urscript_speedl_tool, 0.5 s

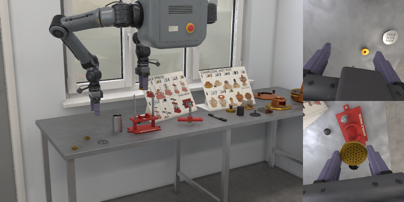R -48 503 2263, 1 100 0, 36 0 -93, 55. L -324 625 2170, 0 100 1, 33 0 -94, 94. Base. Camera 1529, 0 25 97, 100 0 0

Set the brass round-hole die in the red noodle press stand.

speedl(in_tool([0.000, -0.003, 0.039, 0.00, 0.00, 0.01]), a=5) # right
rq_move(136) # right
speedl(in_tool([0.000, 0.000, 0.000, 0.00, 0.00, 0.00]), a=5) # left
rq_move(0) # left
set_base([0.000, 0.000, 0.000])
